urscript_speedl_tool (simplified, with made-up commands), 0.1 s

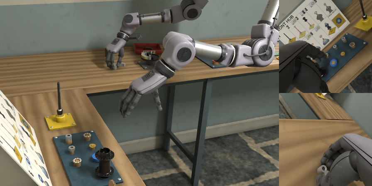R -91 726 1849, -4 100 -5, -64 -7 -76, 26, tips 15 27 124, 22 68 125, 5 68 125, -11 40 66, -27 38 59. L 32 564 1078, 0 100 0, 98 0 22, 96, tips 15 12 123, 26 -105 124, 5 -106 125, -16 -106 122, -40 -102 103. Base. Camera 1524, 2 43 90, 100 -5 0

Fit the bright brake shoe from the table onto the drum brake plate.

right: speedl(in_tool([0.000, 0.000, 0.000, 0.00, 0.00, 0.00]), a=5)
right: rq_move(194)
right: set_thumb([0.000, 0.019, 0.005])
right: set_index([-0.004, -0.033, 0.006])
right: set_middle([0.000, -0.024, 0.005])
right: set_ring([0.000, 0.000, 0.000])
right: set_little([0.000, 0.000, 0.000])
left: speedl(in_tool([0.000, 0.000, 0.000, 0.00, 0.00, 0.00]), a=5)
left: rq_move(0)
left: set_thumb([0.000, 0.000, 0.000])
left: set_index([0.000, 0.000, 0.000])
left: set_middle([0.000, 0.000, 0.000])
left: set_ring([0.000, 0.000, 0.000])
left: set_little([0.000, 0.000, 0.000])
set_base([0.000, 0.000, 0.00])
